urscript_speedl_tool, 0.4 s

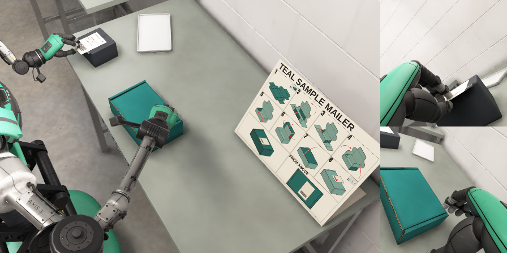R -109 954 728, -12 97 22, 25 -19 95, 75, tips 15 1 125, 20 92 126, 4 92 125, -12 93 122, -27 94 107. L -442 1048 1191, 64 56 53, -44 83 -35, 1, tips 15 -38 125, 21 -54 126, 4 -55 126, -13 -52 122, -28 -50 109. Base. Camera 1947, -1 79 61, 100 1 0

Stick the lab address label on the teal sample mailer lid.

speedl(in_tool([0.000, 0.000, 0.000, 0.00, 0.00, 0.00]), a=5) # right
rq_move(55) # right
set_thumb([0.000, 0.000, 0.000]) # right
set_index([0.000, 0.000, 0.000]) # right
set_middle([0.000, 0.000, 0.000]) # right
set_ring([0.000, 0.000, 0.000]) # right
set_little([0.000, 0.000, 0.000]) # right
speedl(in_tool([0.002, 0.011, -0.046, 0.00, 0.00, 0.00]), a=5) # left
rq_move(255) # left
set_thumb([0.001, -0.009, -0.004]) # left
set_index([-0.001, 0.010, -0.005]) # left
set_middle([0.000, 0.002, -0.002]) # left
set_ring([0.000, 0.007, -0.005]) # left
set_little([0.000, 0.000, 0.000]) # left
set_base([0.001, 0.000, -0.002])
